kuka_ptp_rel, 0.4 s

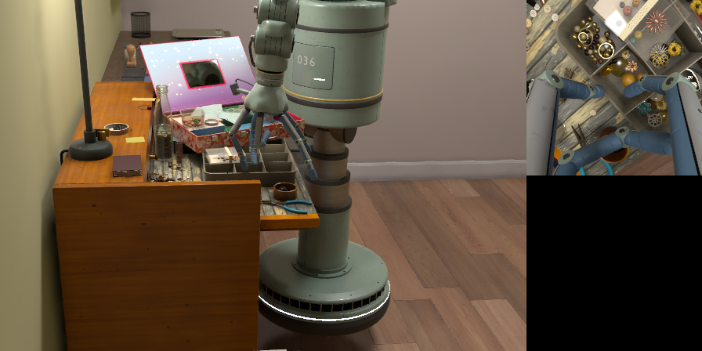R joints 20 26 -26 12 6 17 -96, 568 99 52, 5 -8 -100, -54 84 -9, 182, tips 0 -30 191, 28 -9 191, 84 116 167, -84 115 167, 37 12 116. Torso joints 231. Camera 1848 879 641, -79 -48 -38, -52 85 2

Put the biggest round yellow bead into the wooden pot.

PTP_REL {A1 -2.72, A2 -1.02, A3 0.39, A4 1.81, A5 1.25, A6 -2.06, A7 10.05}
